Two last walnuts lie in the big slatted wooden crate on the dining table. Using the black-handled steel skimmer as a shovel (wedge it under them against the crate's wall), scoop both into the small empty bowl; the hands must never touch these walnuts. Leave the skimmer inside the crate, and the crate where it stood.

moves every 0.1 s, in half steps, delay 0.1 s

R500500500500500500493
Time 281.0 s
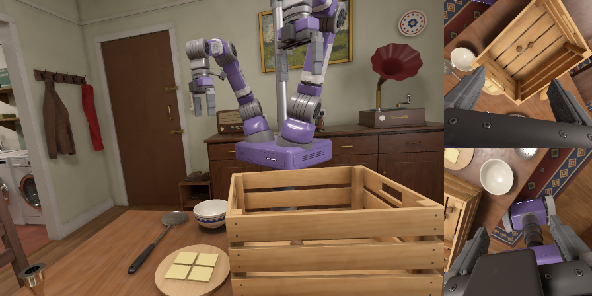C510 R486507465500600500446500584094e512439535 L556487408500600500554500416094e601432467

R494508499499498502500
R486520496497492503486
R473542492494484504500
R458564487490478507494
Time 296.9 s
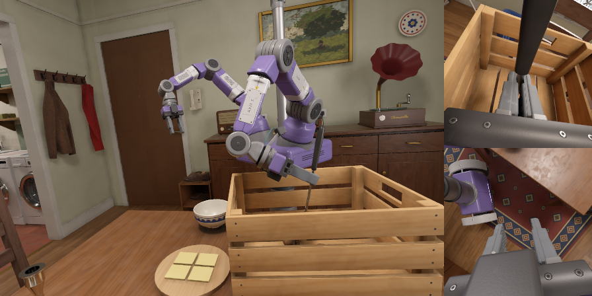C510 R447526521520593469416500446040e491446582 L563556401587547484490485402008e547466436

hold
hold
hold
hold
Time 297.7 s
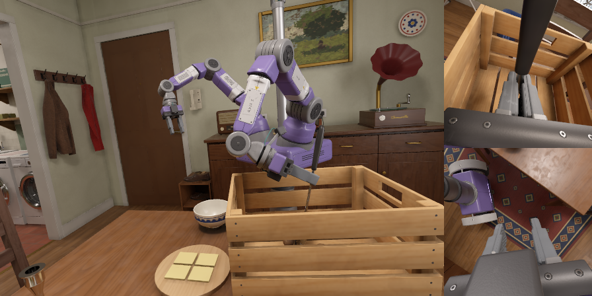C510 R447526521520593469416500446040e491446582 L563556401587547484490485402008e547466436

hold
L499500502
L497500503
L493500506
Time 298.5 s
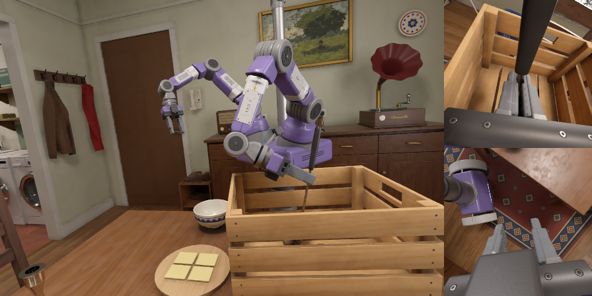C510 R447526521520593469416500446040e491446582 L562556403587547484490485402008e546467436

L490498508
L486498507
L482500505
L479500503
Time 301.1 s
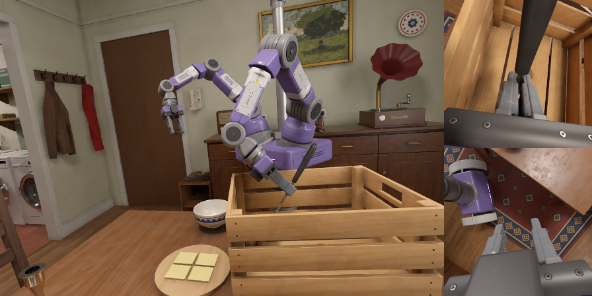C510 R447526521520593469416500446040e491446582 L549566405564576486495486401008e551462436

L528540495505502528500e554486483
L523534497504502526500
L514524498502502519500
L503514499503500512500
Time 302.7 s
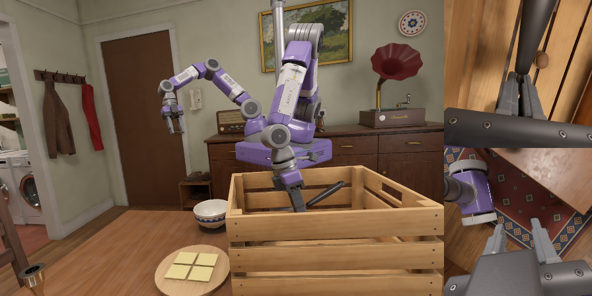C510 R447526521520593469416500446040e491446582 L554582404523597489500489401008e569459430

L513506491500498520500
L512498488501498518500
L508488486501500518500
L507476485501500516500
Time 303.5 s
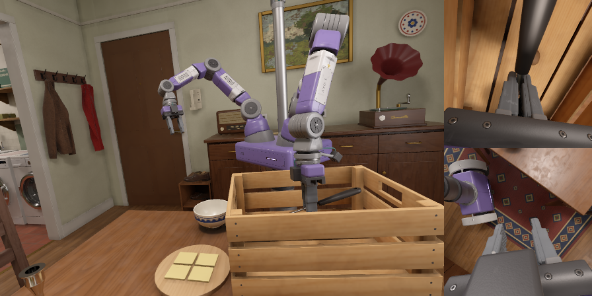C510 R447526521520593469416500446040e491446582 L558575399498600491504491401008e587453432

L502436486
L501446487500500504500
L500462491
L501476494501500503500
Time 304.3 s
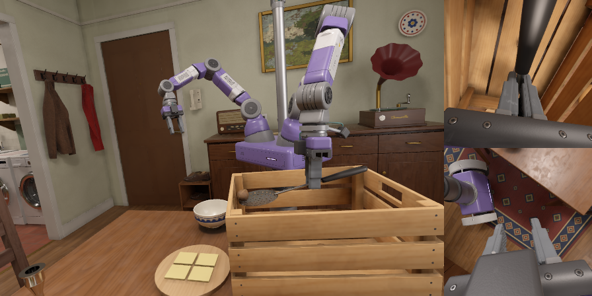C510 R447526521520593469416500446040e491446582 L559558395493599492504492400008e595446440

L501494503
L502486505500498500500
L500476509500496500500
L500466513500496500500
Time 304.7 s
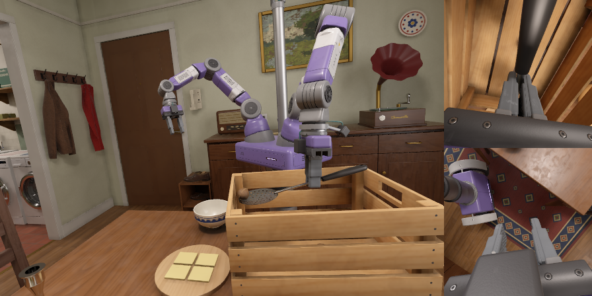C510 R447526521520593469416500446040e491446582 L559557395493599491505492400008e595445442

L501452518500494500500
L501444522499494502500
L497444531499494502500
L491448538500494500500
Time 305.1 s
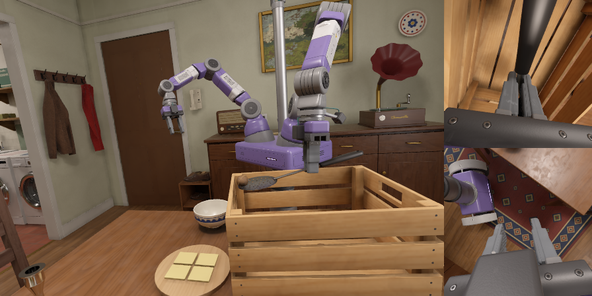C510 R447526521520593469416500446040e491446582 L559547399493599491509491401008e597440450

L482456544500494500500
L475468550500496500500
L467482557
L461492561500498500500
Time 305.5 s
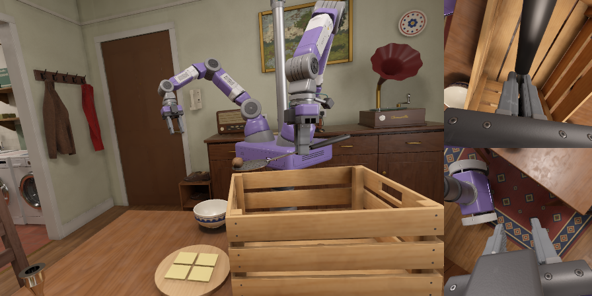C510 R447526521520593469416500446040e491446582 L555538409494599490513491401008e598434460

L455498565
L451502568
L451502568
L451502568
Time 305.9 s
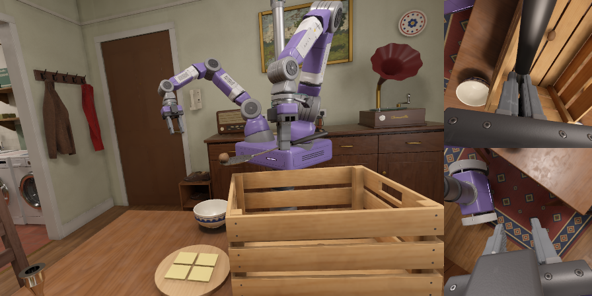C510 R447526521520593469416500446040e491446582 L546537423494599489514490402008e597433464

L451504568
L452508566
L459514560
L464522550
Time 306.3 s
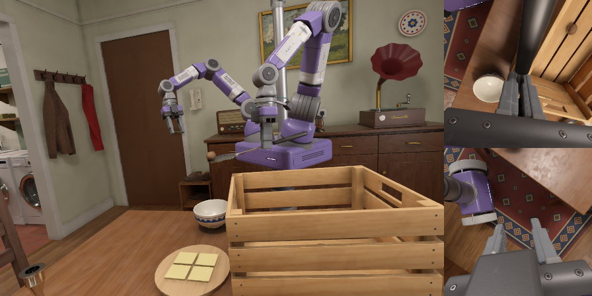C510 R447526521520593469416500446040e491446582 L535538438494599489514490402008e595433462

L471536539
L478546529
L487558518
L496568509501500498500e455536444
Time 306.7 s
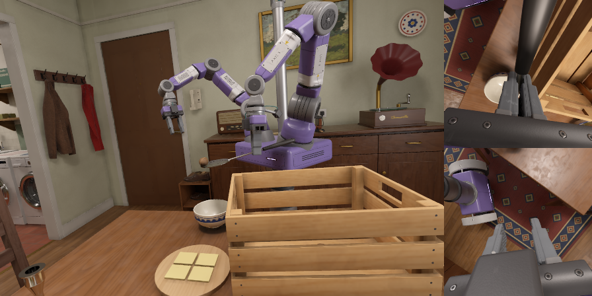C510 R447526521520593469416500446040e491446582 L529546447494599489514490402008e587436454

L500574504
L502574501499500497500
L504566500499500493500
L504556500499500488500
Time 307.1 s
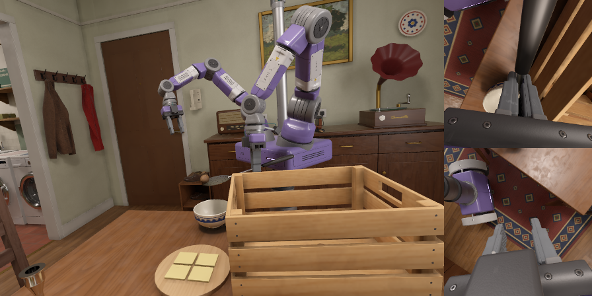C510 R447526521520593469416500446040e491446582 L528560448495599490514491401008e576445443

L504544500498500486500
L503530499499500482500
L498512499499500478500
L496500500498500475500
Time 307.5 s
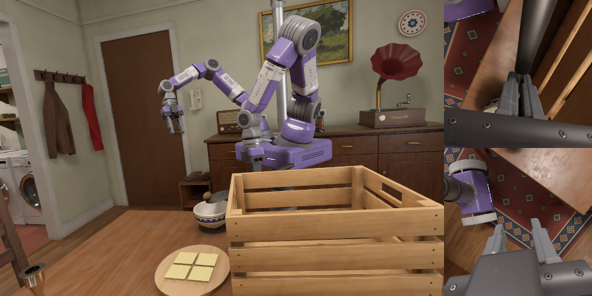C510 R447526521520593469416500446040e491446582 L529572448507599489513488402008e566453437

L493490501496502474500
L490482502496502474500
L486478502498500475500
L487476500498500475500
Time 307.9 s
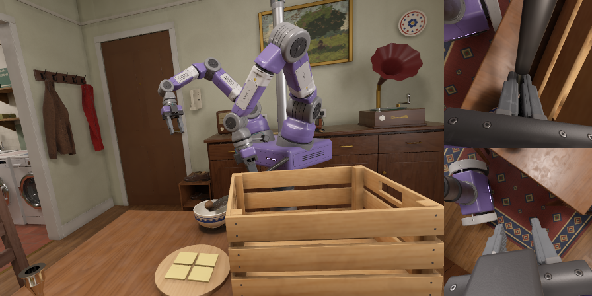C510 R447526521520593469416500446040e491446582 L528570448526596487510484402008e557457436

L487474500497500477500
L484474501499500478500
L483476503498500479500
L486478502498500481500
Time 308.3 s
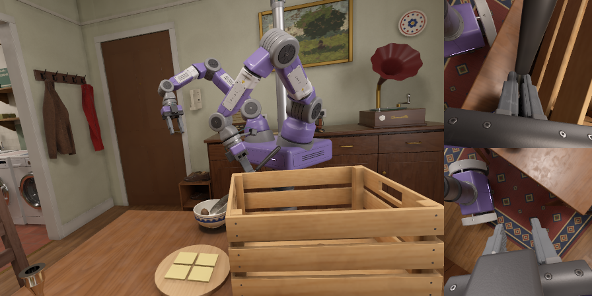C510 R447526521520593469416500446040e491446582 L525565448543589486507481402008e550461438

L488480501499500484500
L491486500500500487500
L494490499500500491500
L496494498498500495500
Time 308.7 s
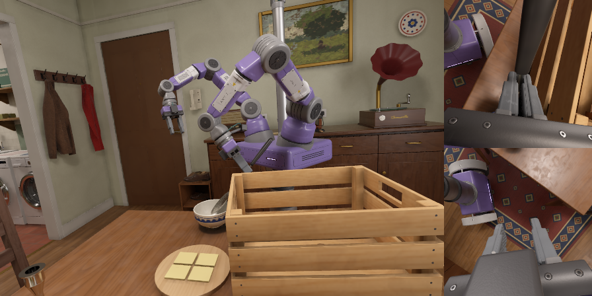C510 R447526521520593469416500446040e491446582 L522561449553583485504480402008e544464440

hold
hold
hold
hold
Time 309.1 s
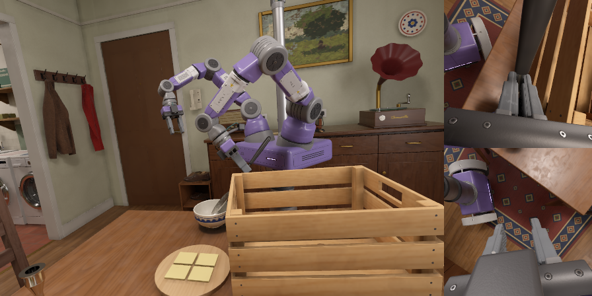C510 R447526521520593469416500446040e491446582 L521560449556581485504479402008e543464440

hold
hold
hold
hold
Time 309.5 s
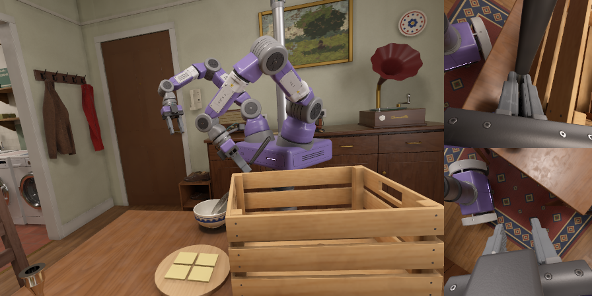C510 R447526521520593469416500446040e491446582 L521560449556581485504479402008e543464440

hold
hold
hold
hold
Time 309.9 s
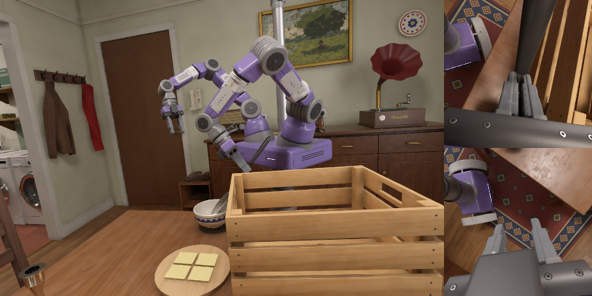C510 R447526521520593469416500446040e491446582 L521560449556581485504479402008e543464440

hold
hold
hold
hold
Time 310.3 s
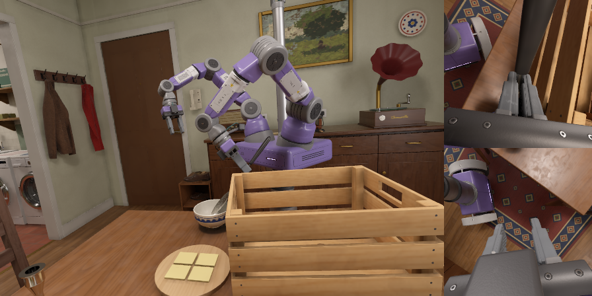C510 R447526521520593469416500446040e491446582 L521560449556581485504479402008e543464440

hold
hold
hold
hold
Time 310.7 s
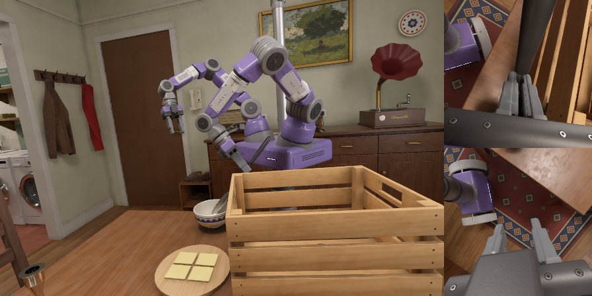C510 R447526521520593469416500446040e491446582 L521560449556581485504479402008e543464440

hold
hold
hold
hold
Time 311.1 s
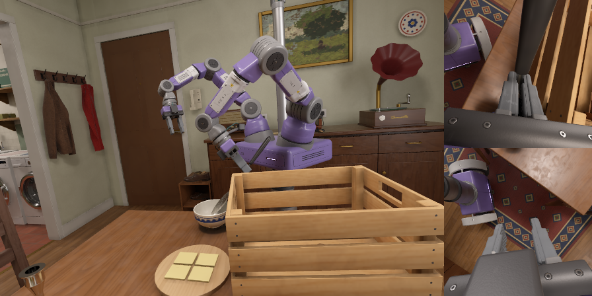C510 R447526521520593469416500446040e491446582 L521560449556581485504479402008e543464440

hold
hold
hold
hold
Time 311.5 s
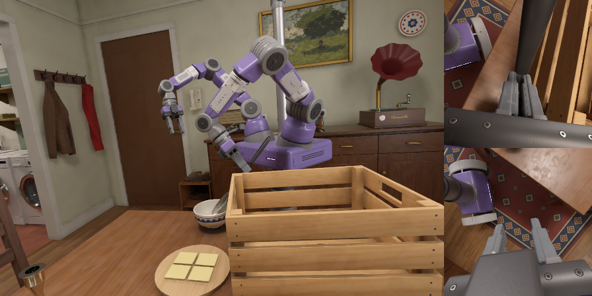C510 R447526521520593469416500446040e491446582 L521560449556581485504479402008e543464440

hold
hold
hold
hold
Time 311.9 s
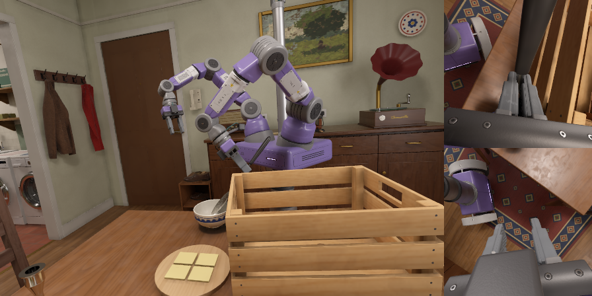C510 R447526521520593469416500446040e491446582 L521560449556581485504479402008e543464440

hold
L502488501501500503500
L502474501e519486498
L503454499500500504500
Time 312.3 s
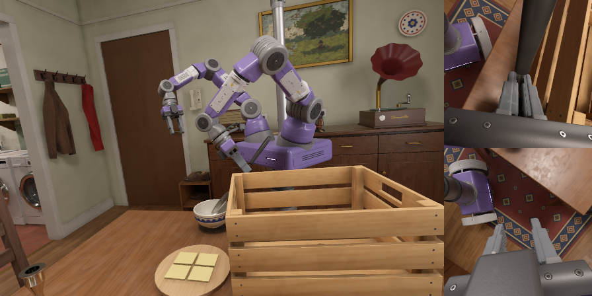C510 R447526521520593469416500446040e491446582 L522559449556582485504479402008e544463440

L503436499500500509500
L500416500500500509500
L497400501501500507500
L493392501501500507500
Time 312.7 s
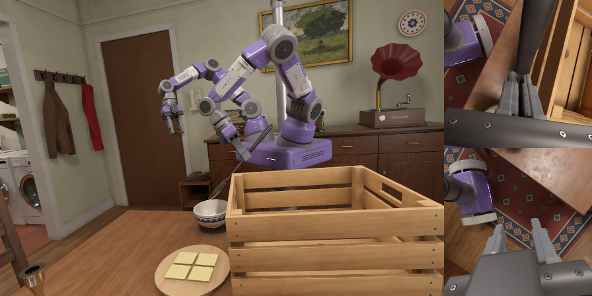C510 R447526521520593469416500446040e491446582 L522548449552584485505480402008e553454442

L495392497499500506500
L508406488500500504500
L523424478501500503500
L545448459502500501500
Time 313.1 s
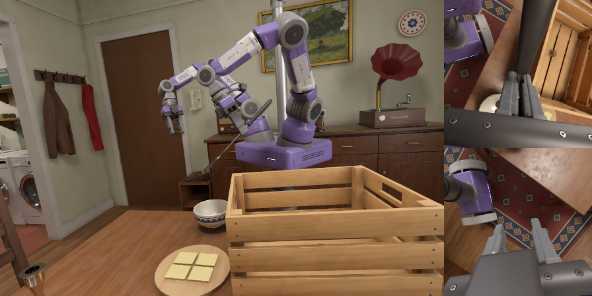C510 R447526521520593469416500446040e491446582 L522523448546587485505481402008e564444448

L563472443502502501500
L579488433
L587496430501502498500
L590498429503504499500
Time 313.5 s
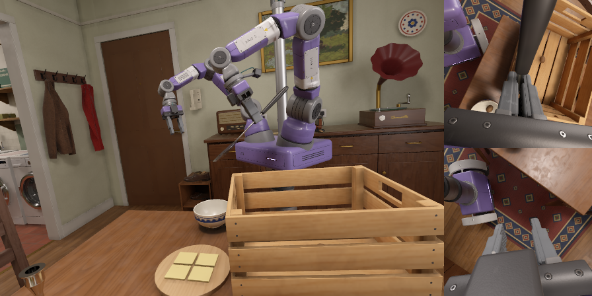C510 R447526521520593469416500446040e491446582 L535515436545588486505482402008e578439452

L589498426
L589498426500502500500
L588500428501504498500
L588498428503504499500
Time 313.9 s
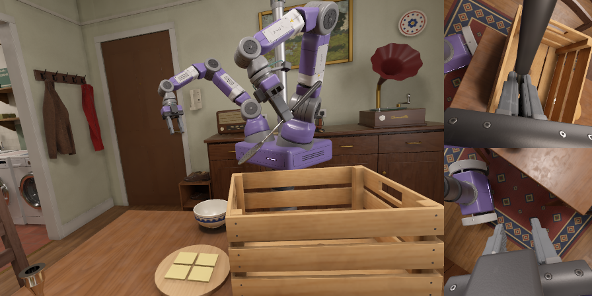C510 R447526521520593469416500446040e491446582 L555515420545588487503484401008e591435458

L588498428
L585500429501502498500
L581502434501504494500
L567506445499504482500
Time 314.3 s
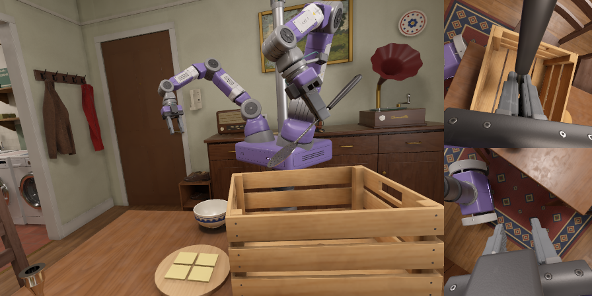C510 R447526521520593469416500446040e491446582 L572515406545588488501486401008e596434460

L550514457498502471500
L531520470495500458500
L515524483495500449500e463538428
L505534489495502449500
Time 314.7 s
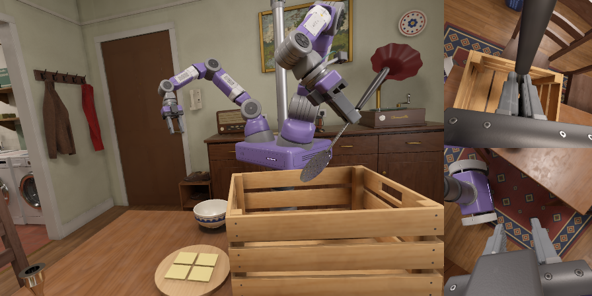C510 R447526521520593469416500446040e491446582 L586518394562577486496486401008e593438452

L503546493496500456500
L502560496499500469500
L499572497498500479500
L497574501499500488500
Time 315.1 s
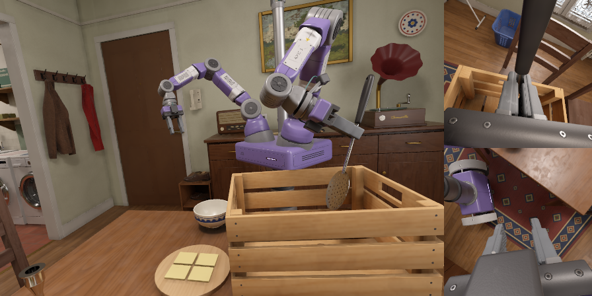C510 R447526521520593469416500446040e491446582 L587526393583554484491485402008e584449437

L497566501
L497548501
L499530502500500500500
L500514500
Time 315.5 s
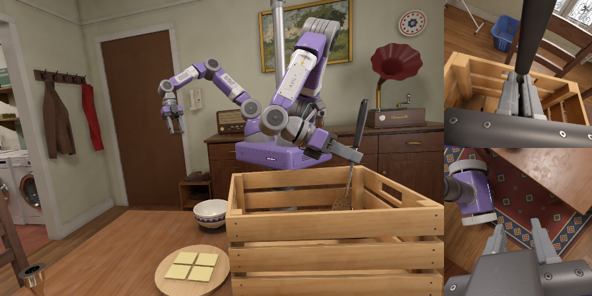C510 R447526521520593469416500446040e491446582 L587542393586548484490485402008e578458429

L500504500
hold
hold
L500508500
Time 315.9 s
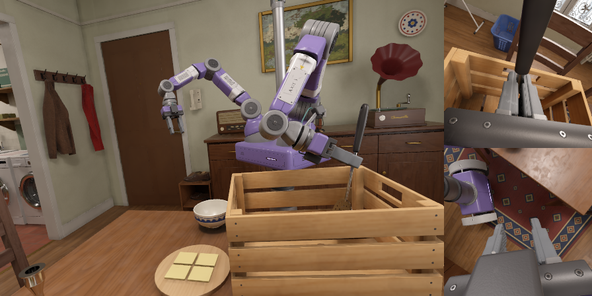C510 R447526521520593469416500446040e491446582 L587544393587548484490485402008e577459428

L498520499
L498532499
L497540501
L495540502500502500500e493530481
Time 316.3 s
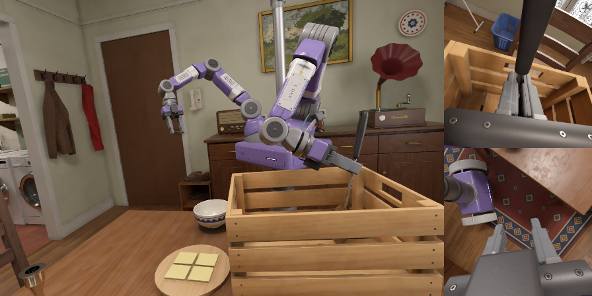C510 R447526521520593469416500446040e491446582 L586549393587547484490485402008e576462426

L491534500
L489524499
L487514500
R500500500 L486506502
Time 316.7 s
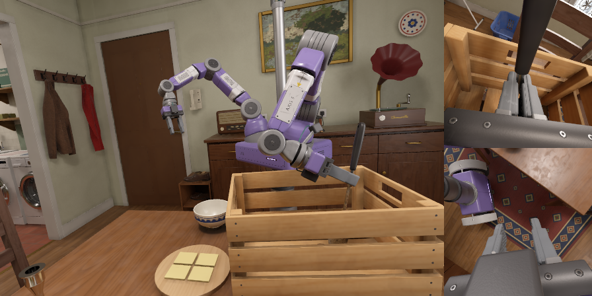C510 R447526521520593469416500446040e491446582 L585555393587547483489485402008e574468423

L483502503
L482500501
L482500501
L484500501
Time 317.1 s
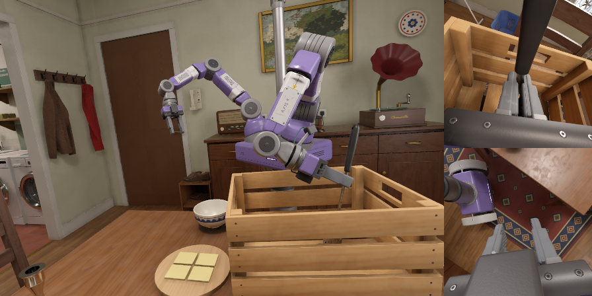C510 R447526521520593469416500446040e491446582 L581556393586547483489485402008e572469423

L486500502
L490498502
L493498501
hold
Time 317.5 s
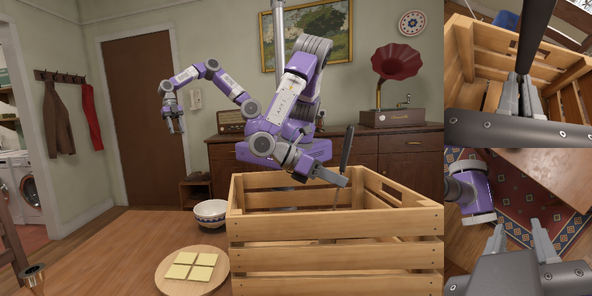C510 R447526521520593469416500446040e491446582 L578556393586547483489485402008e570470423

hold
hold
hold
hold
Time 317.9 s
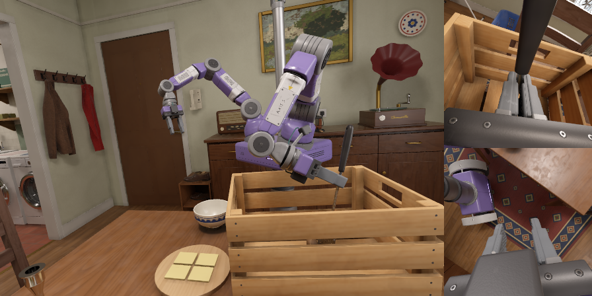C510 R447526521520593469416500446040e491446582 L578556393586547483489485402008e570470423

hold
hold
hold
L497500501
